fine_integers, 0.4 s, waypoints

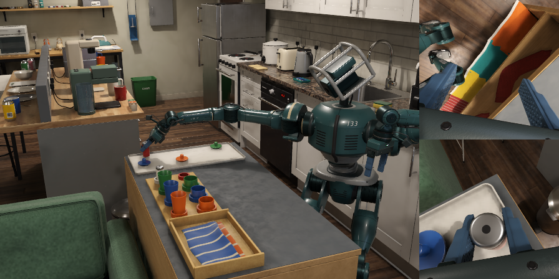R 308 -902 52, 36 -61 -71, -86 -51 0, 33. L 388 203 164, 6 -10 -99, 93 -34 9, 80. Base. Camera 1986 420 811, -82 -46 -32, -48 88 -2
30775,-90152,5178,22549,-12805,9349,3331,38804,20344,16354,24814,17251,-171,8022,0,0,0

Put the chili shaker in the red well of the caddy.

31005,-89233,8609,22542,-12803,9355,2748,38796,20366,16353,24812,17249,-172,8022,10,20,-1
